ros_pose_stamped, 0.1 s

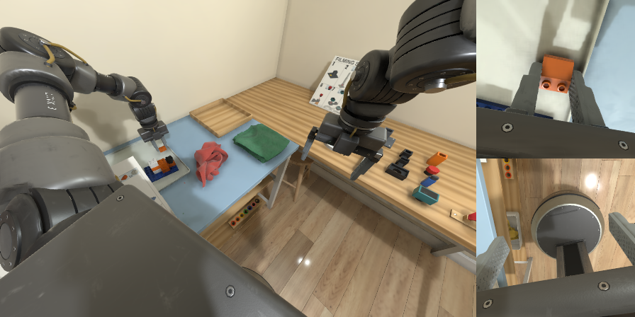R 457 -11 263, 0 0 -100, 0 -100 0, 110. L 392 666 28, 0 0 -100, 95 -30 0, 30. Base. Camera 117 43 570, 56 36 -74, 54 -84 0
right_pose: {position: {x: 0.4568, y: -0.0114, z: 0.2625}, orientation: {x: 1.000, y: 0.000, z: 0.000, w: 0.000}}
right_gripper: {position: 0.1100}
left_pose: {position: {x: 0.3916, y: 0.6662, z: 0.0281}, orientation: {x: -0.806, y: -0.592, z: 0.001, w: 0.001}}
left_gripper: {position: 0.0304}
base: {forward: 0.0000, left: 0.0000, turn_left: 0.000}

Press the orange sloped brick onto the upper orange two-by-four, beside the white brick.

right_pose: {position: {x: 0.4565, y: -0.0118, z: 0.2627}, orientation: {x: 1.000, y: 0.000, z: 0.000, w: 0.000}}
left_pose: {position: {x: 0.3859, y: 0.6569, z: 0.0478}, orientation: {x: -0.845, y: -0.534, z: 0.001, w: 0.001}}
left_gripper: {position: 0.0002}
base: {forward: 0.0001, left: 0.0000, turn_left: 0.000}
